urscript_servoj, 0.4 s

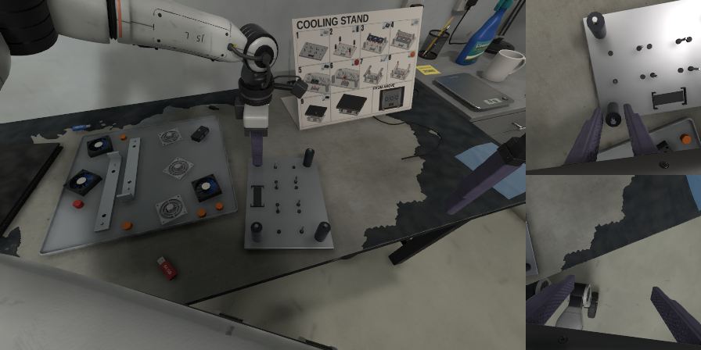R joints -26 132 28 116 -58 71 -140, 392 -295 168, 0 0 -100, 0 -100 0, 128. L joints 108 21 -123 81 -67 68 154, 528 132 50, 0 0 -100, -97 -23 0, 36. Torso joints 207. Base. Head 15 52. Camera 143 19 469, 60 16 -78, 25 -97 0
servoj([-0.4598, 2.3023, 0.4888, 2.0174, -1.0052, 1.2348, -2.4471]) # right
rq_move(0) # right
servoj([1.8916, 0.3624, -2.1525, 1.4059, -1.1713, 1.1918, 2.6838]) # left
rq_move(184) # left
set_torso([0.207])
set_base([0.000, 0.000, 0.0000])
set_head([0.2534, 0.9007])

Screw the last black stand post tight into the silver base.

servoj([1.8916, 0.3626, -2.1525, 1.4062, -1.1718, 1.1917, 2.6825]) # left
rq_move(255) # left
set_head([0.2520, 0.9002])
